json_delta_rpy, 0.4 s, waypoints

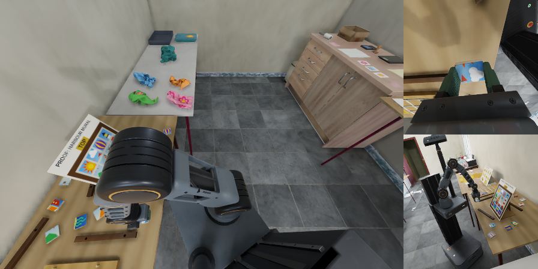R 193 326 69, 0 0 -100, -34 -94 0, 48. Base. Camera 5 131 753, 53 -29 -80, -48 -88 0

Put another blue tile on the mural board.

{"arm": {"position": {"x": -0.1, "y": 0.2, "z": -0.2}, "rotation": {"roll": 0.1, "pitch": 0.0, "yaw": 0.0}, "grip": 0.46}, "base": {"forward": 1.6, "left": 0.0, "turn_left": 0.5}}
